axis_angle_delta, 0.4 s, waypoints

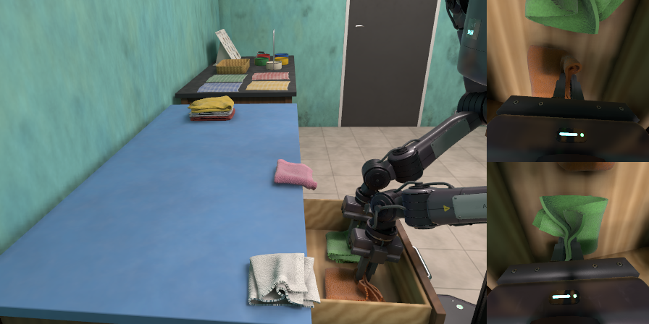R 342 -40 649, 19 0 -98, 98 -1 19, 11. L 344 119 649, 19 0 -98, -98 1 -19, 9. Base. Camera 534 850 1285, 12 -91 -41, -99 -11 -4

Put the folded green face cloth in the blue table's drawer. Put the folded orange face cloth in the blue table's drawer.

right position: 1.0 0.2 -0.5; rotation: 0.03 -1.00 0.02 1.1; gripper: 0.6
left position: 1.0 0.3 -0.5; rotation: 0.27 -0.96 -0.02 1.3; gripper: 0.4
base: 0.0 0.0 0.0
